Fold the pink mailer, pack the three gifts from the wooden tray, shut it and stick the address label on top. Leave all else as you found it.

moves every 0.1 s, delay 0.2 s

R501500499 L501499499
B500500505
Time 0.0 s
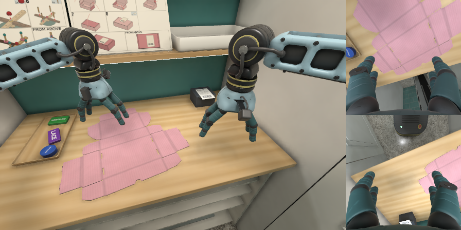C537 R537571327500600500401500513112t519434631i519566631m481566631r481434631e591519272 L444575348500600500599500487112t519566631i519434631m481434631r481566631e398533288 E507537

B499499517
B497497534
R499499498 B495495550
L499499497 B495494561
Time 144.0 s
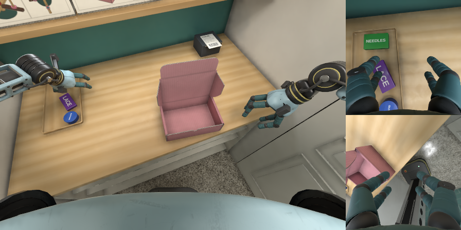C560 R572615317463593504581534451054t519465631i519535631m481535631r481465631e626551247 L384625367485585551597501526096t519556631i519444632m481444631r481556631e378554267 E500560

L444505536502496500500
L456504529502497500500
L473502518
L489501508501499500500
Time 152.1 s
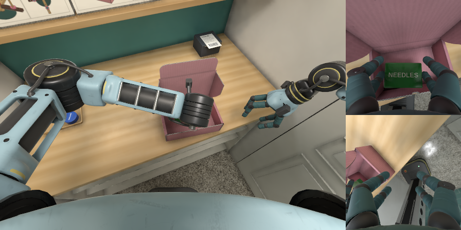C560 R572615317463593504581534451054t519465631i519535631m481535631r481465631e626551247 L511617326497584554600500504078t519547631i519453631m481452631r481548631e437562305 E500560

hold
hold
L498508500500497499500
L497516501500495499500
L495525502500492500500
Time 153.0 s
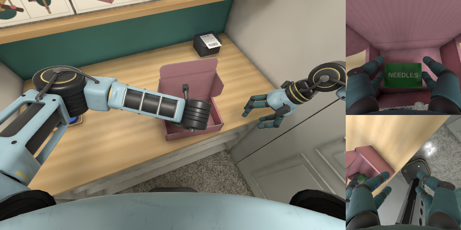C560 R572615317463593504581534451054t519465631i519535631m481535631r481465631e626551247 L509628327491584554599500516078t519547631i519453631m481452631r481548631e439567303 E500560

L498519500
L498513499
L499509499
L499505499
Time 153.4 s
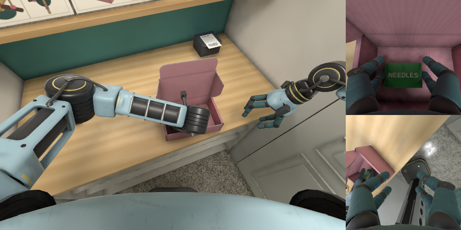C560 R572615317463593504581534451054t519465631i519535631m481535631r481465631e626551247 L508635328488584553598500521078t519547631i519453631m481452631r481548631e441571302 E500560

hold
Lm500514500r500487500
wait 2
Lt500509500i500491500m500504502r500496502
Lm500503502r500498502
Lm500501502r500499502
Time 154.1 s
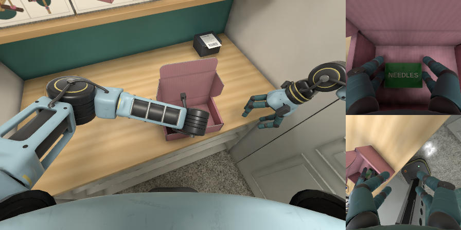C560 R572615317463593504581534451054t519465631i519535631m481535631r481465631e626551247 L508637328489584553598500521082t519549631i519451631m481452631r481549631e441571302 E500560

Lm500500502r500500502
Lm500499501r500501501
Lm500498500r500502500
Lm500496499r500503499
Lm500495498r500505498
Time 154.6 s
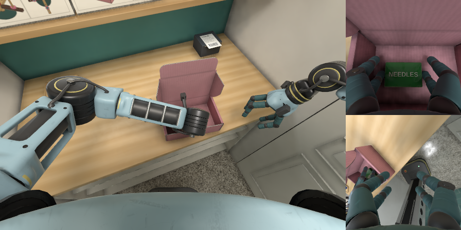C560 R572615317463593504581534451054t519465631i519535631m481535631r481465631e626551247 L508637328489584553598500521096t519556631i519444631m481449633r481551633e441571302 E500560

Lm500495498
Lr500503499
L499494498
L500485496
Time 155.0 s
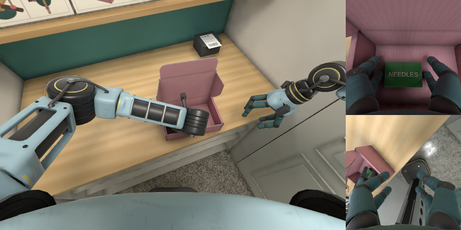C560 R572615317463593504581534451054t519465631i519535631m481535631r481465631e626551247 L508637328489584553598500521096t519556631i519444631m481444631r481555631e441571302 E500560

L500474494
L501464493
L498459486
L493459474e497477506
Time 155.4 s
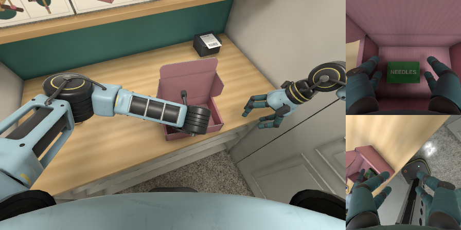C560 R572615317463593504581534451054t519465631i519535631m481535631r481465631e626551247 L509629326489584553598500521096t519556631i519444631m481444631r481556631e440568303 E500560

L479467466500499501500e490468507
L459478466500498502500e477466505
L441488471499497504500e462464502
L430494477498496505500e453471496
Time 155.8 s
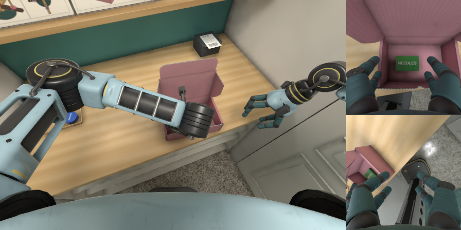C560 R572615317463593504581534451054t519465631i519535631m481535631r481465631e626551247 L502617317488583554598500521096t519556631i519444631m481444631r481556631e435558305 E500560

L425497485498495505500
L424500495498494504500
L425503507498493502500
L427506518498491501500
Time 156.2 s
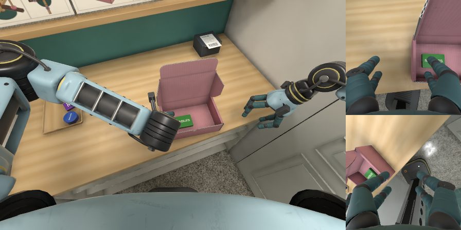C560 R572615317463593504581534451054t519465631i519535631m481535631r481465631e626551247 L474615311481584552596505526096t519556631i519444631m481444631r481556631e416550302 E500560

L429508526499490499500
L430509529499490499500
L430509530499490498500
L429508530499490498500
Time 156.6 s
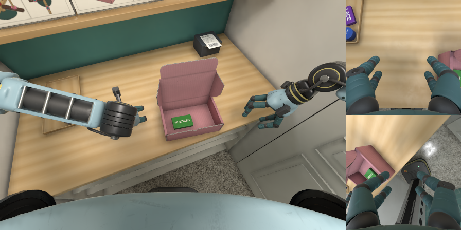C560 R572615317463593504581534451054t519465631i519535631m481535631r481465631e626551247 L449618321477585547593505537096t519556631i519444631m481444631r481556631e392548287 E500560

L429508531499490498500
L430508531499490498500
L430508531499491498500
L430508531500491498500
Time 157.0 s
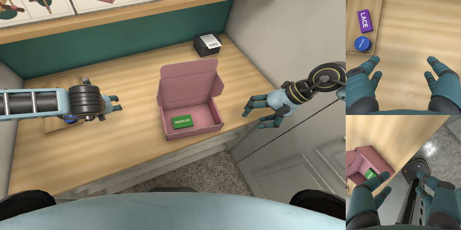C560 R572615317463593504581534451054t519465631i519535631m481535631r481465631e626551247 L427621331475587543588503547096t519556631i519444631m481444631r481556631e379548270 E500560

L430508531500490499500
L431508531500490499500
L431508531499490498500
L431509531499491498500e502500506
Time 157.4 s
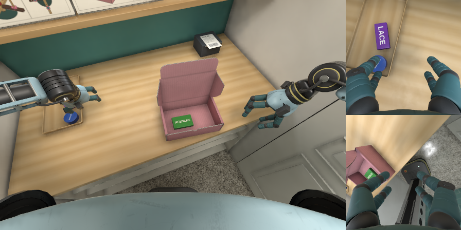C560 R572615317463593504581534451054t519465631i519535631m481535631r481465631e626551247 L402624342472588539582501557096t519556631i519444631m481444631r481556631e376549262 E500560

L437507528500491498500e504498511
L449505523500493499500
L466502515500495500500
L483501507
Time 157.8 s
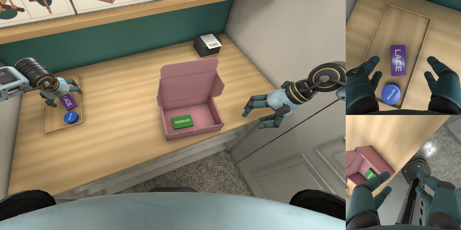C560 R572615317463593504581534451054t519465631i519535631m481535631r481465631e627551247 L378628353471589534575500566096t519556631i519444631m481444631r481556631e377549265 E500560

hold
hold
hold
hold
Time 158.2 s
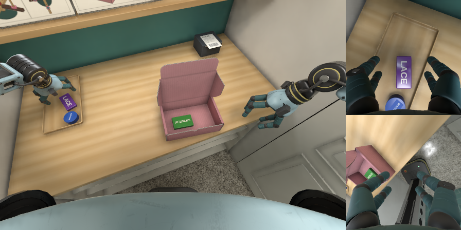C560 R572615317463593504581534451054t519465631i519535631m481535631r481465631e626551247 L375628354470589534575500567096t519556631i519444631m481444631r481556631e378549266 E500560

hold
hold
L502499499
hold
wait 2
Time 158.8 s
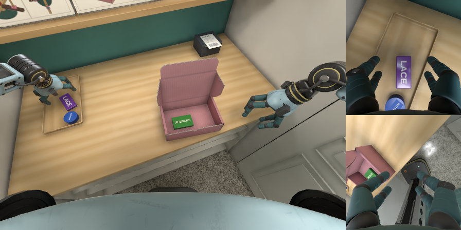C560 R572615317463593504581534451054t519465631i519535631m481535631r481465631e626551247 L376628354470589534575500567096t519556631i519444631m481444631r481556631e378549266 E500560

L501504500t500494500i500506500m500506500r500495500
L501507500t500488500i500512500m500512500r500489500
L501510500t500488500i500512500m500512500r500489500
L501510500t500489500i500512500m500512500r500489500
L501511500t500495500i500505500m500505500r500491500
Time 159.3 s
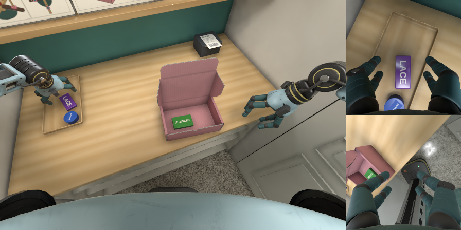C560 R572615317463593504581534451054t519465631i519535631m481535631r481465631e626551247 L376629354470589534574500567080t519548631i519451631m481451631r481549631e378549267 E500560

L501511499t500496500i500505500m500505500r500496500
L501510499t499500500i500501500m500501500r500501500
L501510499t500492499i500512499m500512499r500490499
L500508500t500498500i500502500m500502500r500498500
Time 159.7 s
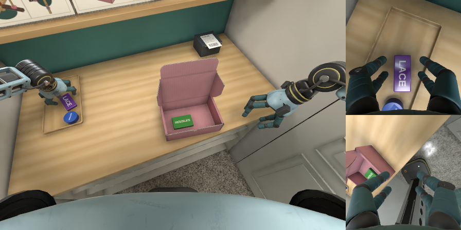C560 R572615317463593504581534451054t519465631i519535631m481535631r481465631e626551247 L376634355470589534574500567064t519540631i519459631m481459631r481541631e379550269 E500560

L500506500t500491499i500514498m500514498r500486498
L500504499t500503500i500497500m500497500r500502500
L501503499t500503500
L500502499
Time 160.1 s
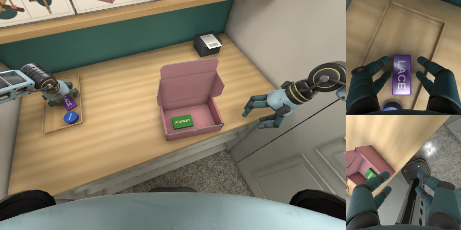C560 R572615317463593504581534451054t519465631i519535631m481535631r481465631e626551247 L376637355470589534574500567049t519534631i519468630m481468630r481532631e380551270 E500560

hold
hold
hold
Lt500494500i500506500m500506500r500494500
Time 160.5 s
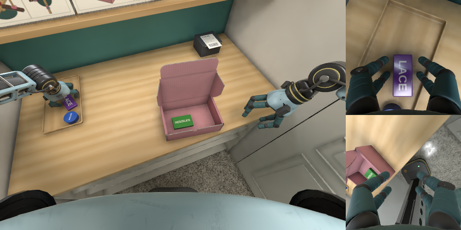C560 R572615317463593504581534451054t519465631i519535631m481535631r481465631e626551247 L376637355470589534575500567059t519538631i519462631m481462631r481538631e380552270 E500560

Lt500496500
Lt500485497i500524495m500524495r500476495
Lt500495500i500505500m500505500r500495500
Li500501500m500501500r500499500
Lt500491499i500513497m500519496r500480495
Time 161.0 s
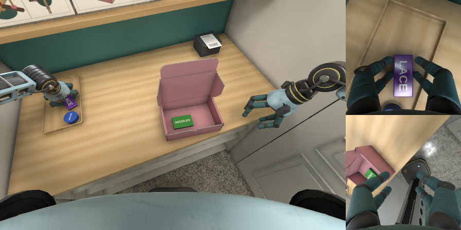C560 R572615317463593504581534451054t519465631i519535631m481535631r481465631e626551247 L376637355470589534575500567035t519527630i519476630m481471630r481529631e380552270 E500560

Lt500480493i500530488m500534487r500465486
hold
Lt500510503i500485504m500500501r500501500
Lt500516506
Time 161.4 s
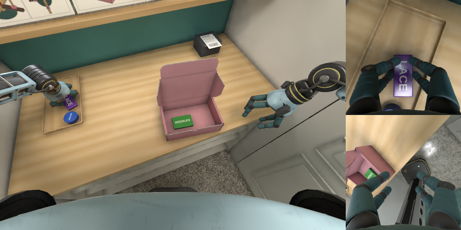C560 R572615317463593504581534451054t519465631i519535631m481535631r481465631e626551247 L376637355470589534575500567000t519511625i519498622m481473631r481527631e380552270 E500560

Lr500501501
hold
L500499499r500498500
L501495499m500503500r500497500
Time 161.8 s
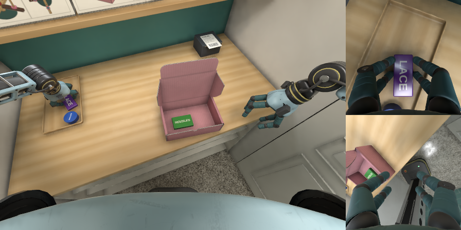C560 R572615317463593504581534451054t519465631i519535631m481535631r481465631e626551247 L376637355470589534575500567037t519527631i519474631m481471632r481530631e380552270 E500560

L501488499
L503477497m500503499
L509469494500501500500m500504499r500496499
L528472485500504500500
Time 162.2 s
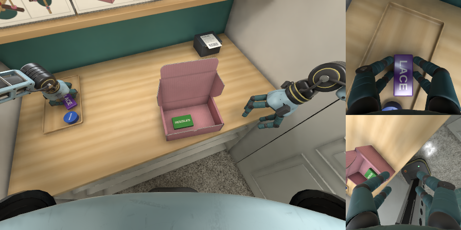C560 R572615317463593504581534451054t519465631i519535631m481535631r481465631e626551247 L377634355470589534575500567038t519527631i519473631m481471632r481529632e379551269 E500560

L547480476500507501500
L561488469500509501500m500504499r500496499
L566490467499509501500r500495499e498497496
L568491466499509501500e500496503
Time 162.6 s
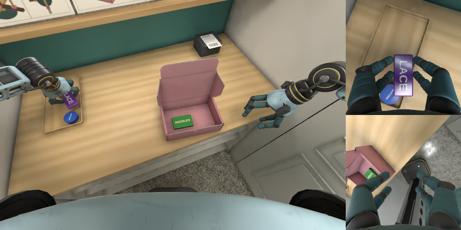C560 R572615317463593504581534451054t519465631i519535631m481535631r481465631e626551247 L391626348471589536579501561038t519527631i519473631m481471631r481529631e377549263 E500560

L568492465499509501500m500505499e504496509
L567493465499509501500r500495499
L567493465498509501500
L567492466498510501500r500494499
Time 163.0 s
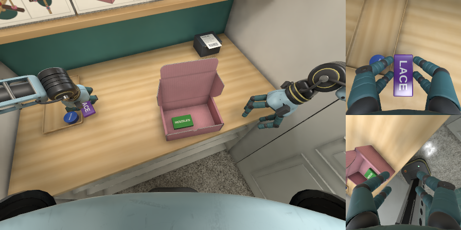C560 R572615317463593504581534451054t519465631i519535631m481535631r481465631e626551247 L417622335474588539586503551038t519527631i519472631m481471631r481529631e377548265 E500560

L567492465498510501500m500506499
L568492466499510501500e526498542
L568493465499509501500e533498547
L567493465499509501500r500493499e542499550
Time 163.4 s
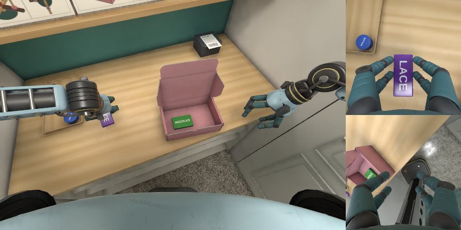C560 R572615317463593504581534451054t519465631i519535631m481535631r481465631e626551247 L438620324477588541591505541038t519527631i519472631m481471631r481529631e383548276 E500560

L567493465498509501500m500507499e551501550
L567492467499509500500e557503546
L568493470499509500500m500507498e564506542
L568495480499508498500e565507534
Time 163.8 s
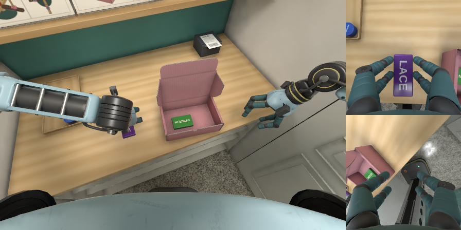C560 R572615317463593504581534451054t519465631i519535631m481535631r481465631e626551247 L462617313479588542595507531038t519527631i519472631m481471631r481528631e400547293 E500560

L568498490500506497500m500507498
L567501501500505495500
L564502508501504494500m500508499r500492498
L555502518
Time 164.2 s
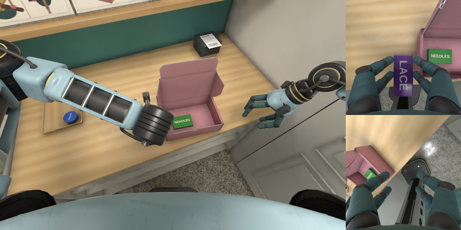C560 R572615317463593504581534451054t519465631i519535631m481535631r481465631e626551247 L489616309485589544597505523038t519527631i519472631m481472631r481529631e423550304 E500560

L545502527501502496500
L533502535
L523503539
L515502535
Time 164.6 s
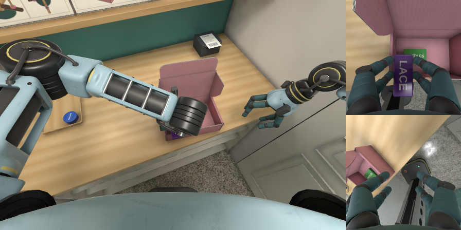C560 R572615317463593504581534451054t519465631i519535631m481535631r481465631e626551247 L505617319489589544598501521038t519527631i519472631m481471631r481528631e436552306 E500560

L510502528r500492498
L506501516m500509498
hold
hold
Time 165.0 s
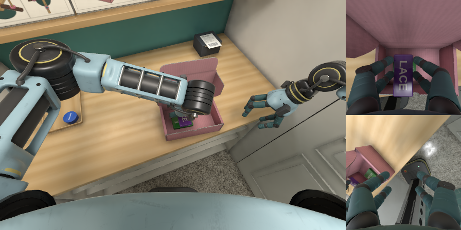C560 R572615317463593504581534451054t519465631i519535631m481535631r481465631e626551247 L509617328490589544598501521038t519527631i519472631m481471631r481528631e439552306 E500560

hold
Lm500510498r500491498
Lr500491499
hold
L498499499
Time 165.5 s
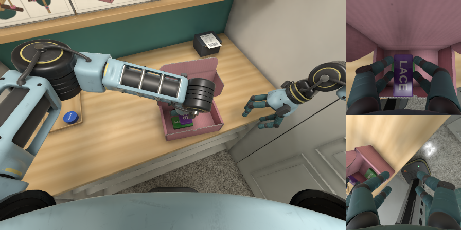C560 R572615317463593504581534451054t519465631i519535631m481535631r481465631e626551247 L509617328490589545598500521038t519527631i519472631m481472631r481528631e439552306 E500560

Lr500490498
hold
hold
L499509499
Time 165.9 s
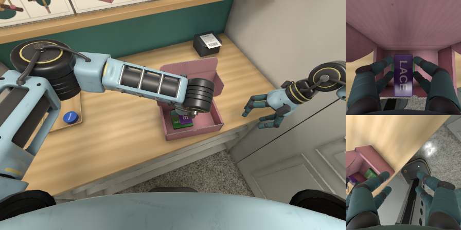C560 R572615317463593504581534451054t519465631i519535631m481535631r481465631e626551247 L509617328490589545598500521038t519527631i519472631m481472631r481528631e439552306 E500560

L499519499
L498528499
L499531499m500510498r500489498
L499529499
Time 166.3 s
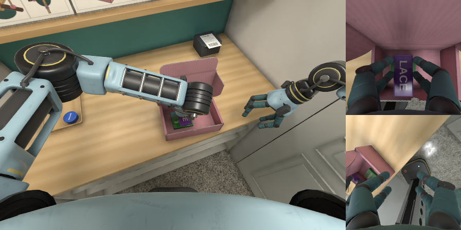C560 R572615317463593504581534451054t519465631i519535631m481535631r481465631e626551247 L508624328490589545598500521038t519527631i519472631m481472631r481528631e440555306 E500560

L499523499
L499516499m500511498
L499510499
hold
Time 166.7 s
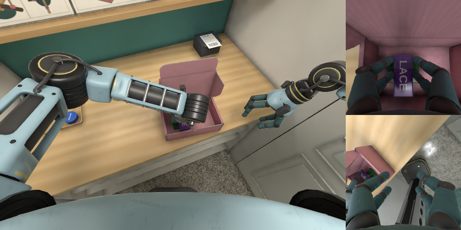C560 R572615317463593504581534451054t519465631i519535631m481535631r481465631e626551247 L508633328490589545598500521038t519527631i519472631m481472631r481528631e441559305 E500560

Lr500489497
L499500499
hold
hold
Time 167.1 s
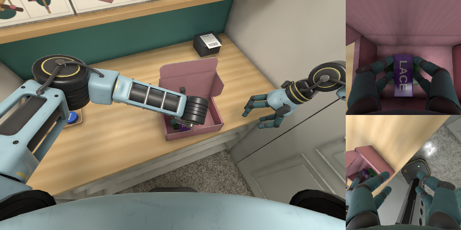C560 R572615317463593504581534451054t519465631i519535631m481535631r481465631e626551247 L508634328490589545598500521038t519527631i519472631m481472631r481528631e441560305 E500560

Lt500512500i500488500m500499500r500502499
Lm500496500r500504499
Lm500494500r500505500
Lt500504500m500493500r500506500
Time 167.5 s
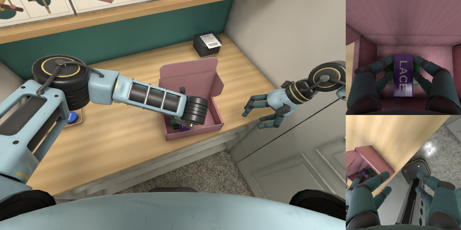C560 R572615317463593504581534451054t519465631i519535631m481535631r481465631e626551247 L508634328490589545598500521055t519536631i519465631m481470631r481530631e441560305 E500560

Lm500493500r500507501
Lm500494500r500506500
hold
hold
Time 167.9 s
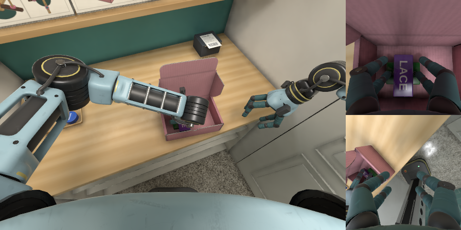C560 R572615317463593504581534451054t519465631i519535631m481535631r481465631e626551247 L508634328490589545598500521062t519540631i519461631m481462631r481538631e441560305 E500560

hold
Lr500501500
L499494498
L499486496
L500475492
L500465488
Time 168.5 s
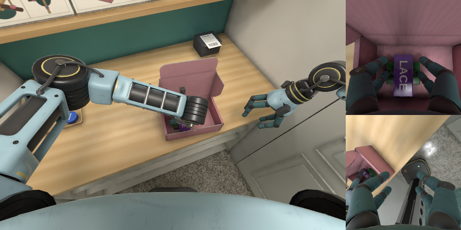C560 R572615317463593504581534451054t519465631i519535631m481535631r481465631e626551247 L508632328490589545598500521062t519540631i519461631m481461631r481539631e441559305 E500560

L498462478
L493467463
L480477456
L460485461499499502500
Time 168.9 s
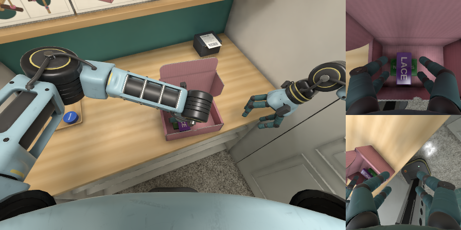C560 R572615317463593504581534451054t519465631i519535631m481535631r481465631e626551247 L508620321491589545598500521063t519540631i519461631m481461631r481539631e439554306 E500560

L442492470499498504500
L431496478498497506500
L427498485499495506500
L427501492499492505500
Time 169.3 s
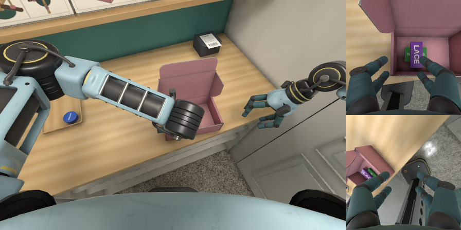C560 R572615317463593504581534451054t519465631i519535631m481535631r481465631e626551247 L491615309488589544598503522063t519540631i519461631m481461631r481539631e425551305 E500560

L427503501501489504500
L428506510503485503500
L428509515504483503500
L428510518504481502500e451495461
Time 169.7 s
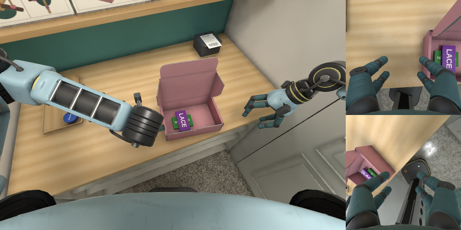C560 R572615317463593504581534451054t519465631i519535631m481535631r481465631e626551247 L465616309479588543594506533063t519540631i519461631m481461631r481539631e404549296 E500560

L428510520504481502500
L429510520505481502500
L429510520505481502500
L429509520505481502500
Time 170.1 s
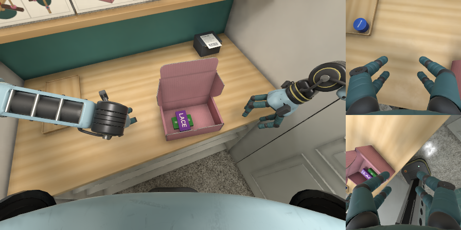C560 R572615317463593504581534451054t519465631i519535631m481535631r481465631e626551247 L443619315469585542585506552063t519540631i519461631m481461631r481539631e387548281 E500560

L428509520505481502500
L428510520505482502500
L428510520505482502500
L428510520505482503500e492500481
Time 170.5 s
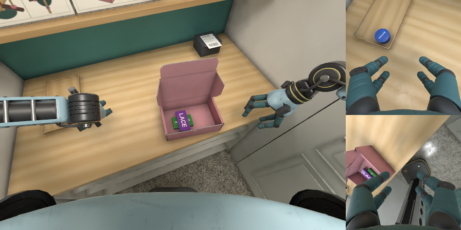C560 R572615317463593504581534451054t519465631i519535631m481535631r481465631e626551247 L415623324457582537569503572063t519540631i519461631m481461631r481539631e378549267 E500560

L435508518505483502500
L447506515504486502500
L464504509503490501500
L481502504
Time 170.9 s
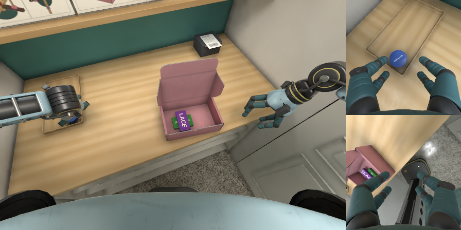C560 R572615317463593504581534451054t519465631i519535631m481535631r481465631e626551247 L394627330449580532554501584063t519540631i519461631m481461631r481539631e376550261 E500560

hold
hold
L499500499
hold
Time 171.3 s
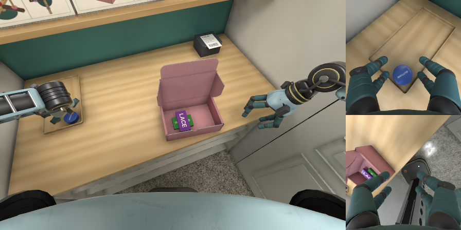C560 R572615317463593504581534451054t519465631i519535631m481535631r481465631e626551247 L387627332447579530549499587063t519540631i519461631m481461631r481539631e375550260 E500560

L499504500t500501500i500499500m500499500r500501500
L499510500
L499515500
L499518500m500499500
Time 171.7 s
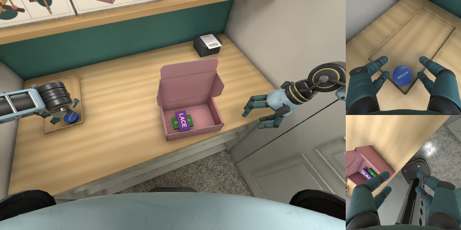C560 R572615317463593504581534451054t519465631i519535631m481535631r481465631e626551247 L387629332447579530549499587064t519540631i519460631m481461631r481540631e376550261 E500560

L499516500
L500513499
L500508499
hold
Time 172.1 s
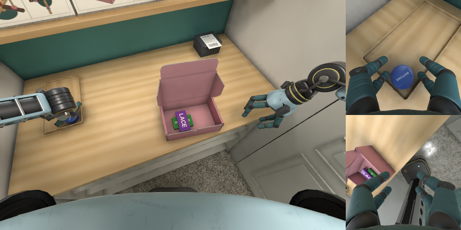C560 R572615317463593504581534451054t519465631i519535631m481535631r481465631e626551247 L387635332446579530549500587064t519540631i519460631m481460631r481540631e377552263 E500560

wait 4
L501499499
hold
hold
hold
Lt500495500i500505500m500505500r500495500
hold
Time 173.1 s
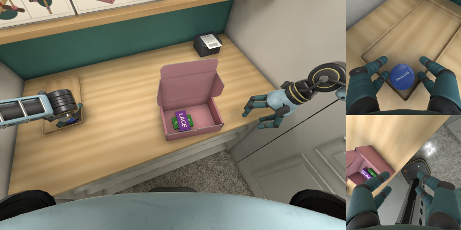C560 R572615317463593504581534451054t519465631i519535631m481535631r481465631e626551247 L387636332447579530549500587062t519539631i519461631m481461631r481539631e377552264 E500560

Lt500495500i500505500m500505500r500495500
Lt500499500i500502500m500502500r500498500
Lt500491498i500514498m500514497r500486498
Lt500499500i500501500m500502500r500499500
Lt500491499i500513498m500514498r500486498
